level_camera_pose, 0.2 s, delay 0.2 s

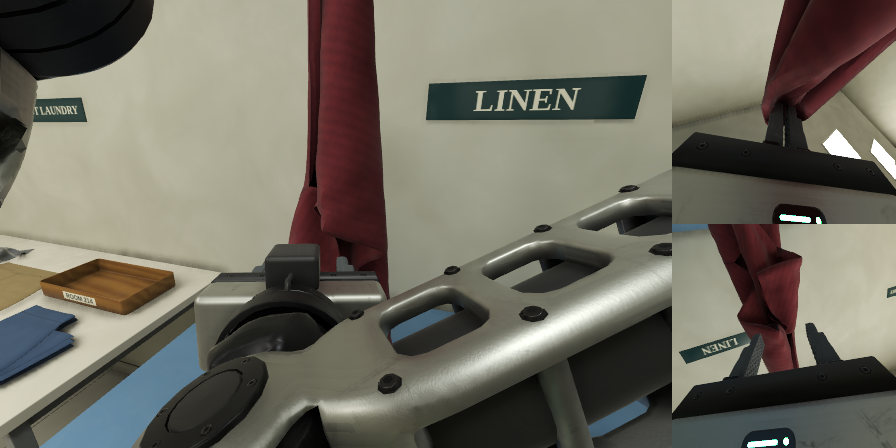R -29 134 267, -3 15 99, -100 0 -3, 59. L 4 -251 428, -50 -29 81, -86 28 -43, 5. Base. Head 18 18. Camera 1405, 0 31 95, 100 0 0
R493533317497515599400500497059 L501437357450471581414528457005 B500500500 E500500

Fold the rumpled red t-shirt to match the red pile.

R497534316496516599400500496059 L501437357449471581417544464003 E499500
